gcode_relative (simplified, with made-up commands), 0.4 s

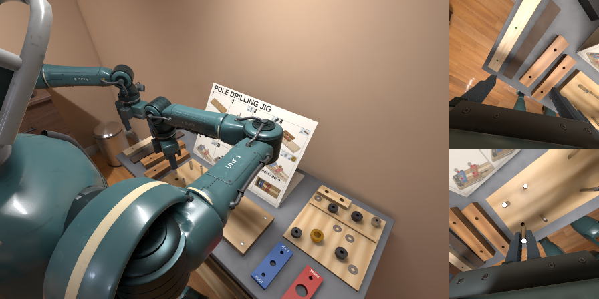R 393 4 104, 0 -1 -100, -67 -75 1, 10. L 473 190 143, -1 1 -100, 0 -100 -1, 110. Base. Camera -16 -359 618, 69 29 -66, 37 -93 -2

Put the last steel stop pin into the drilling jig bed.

T1 G91 G1 X0.0 Y4.0 Z-18.4 A0.0 B0.0 C0.0 S0.0
T2 G91 G1 X-0.1 Y0.4 Z-0.1
